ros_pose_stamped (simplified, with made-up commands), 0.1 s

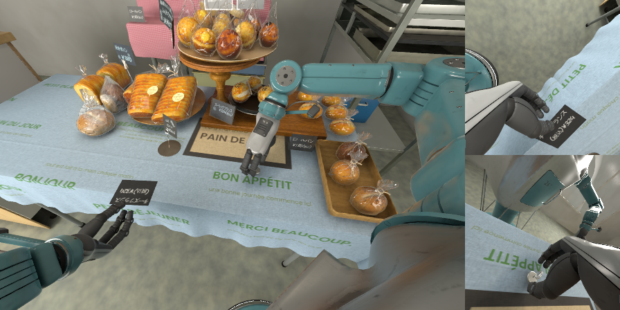R 437 -270 37, -1 1 -100, -31 95 2, 43, tips 16 18 124, 21 76 126, 4 76 125. L 538 75 3, 68 -69 -27, 19 -19 96, 17, tips 15 -31 125, 21 -63 126, 4 -63 126. Camera 238 -45 417, 53 -38 -76, -58 -82 0
right_pose: {position: {x: 0.4370, y: -0.2703, z: 0.0372}, orientation: {x: 0.157, y: -0.988, z: -0.008, w: 0.003}}
right_gripper: {position: 0.0425}
right_thumb: {thumb_x: 0.0156, thumb_y: 0.0182, thumb_z: 0.1243}
right_index: {index_x: 0.0208, index_y: 0.0756, index_z: 0.1256}
right_middle: {middle_x: 0.0041, middle_y: 0.0759, middle_z: 0.1253}
left_pose: {position: {x: 0.5380, y: 0.0747, z: 0.0032}, orientation: {x: 0.736, y: 0.302, z: 0.229, w: 0.560}}
left_gripper: {position: 0.0170}
left_thumb: {thumb_x: 0.0152, thumb_y: -0.0309, thumb_z: 0.1246}
left_index: {index_x: 0.0215, index_y: -0.0632, index_z: 0.1258}
left_middle: {middle_x: 0.0039, middle_y: -0.0625, middle_z: 0.1256}

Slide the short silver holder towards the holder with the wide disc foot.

right_pose: {position: {x: 0.4366, y: -0.2711, z: 0.0192}, orientation: {x: 0.155, y: -0.988, z: -0.008, w: -0.001}}
right_gripper: {position: 0.0394}
right_thumb: {thumb_x: 0.0146, thumb_y: 0.0182, thumb_z: 0.1243}
right_index: {index_x: 0.0208, index_y: 0.0746, index_z: 0.1256}
right_middle: {middle_x: 0.0041, middle_y: 0.0749, middle_z: 0.1253}
left_pose: {position: {x: 0.5380, y: 0.0746, z: 0.0033}, orientation: {x: 0.736, y: 0.302, z: 0.229, w: 0.560}}
left_gripper: {position: 0.0172}
left_thumb: {thumb_x: 0.0148, thumb_y: -0.0316, thumb_z: 0.1246}
left_index: {index_x: 0.0215, index_y: -0.0633, index_z: 0.1258}
left_middle: {middle_x: 0.0039, middle_y: -0.0621, middle_z: 0.1256}
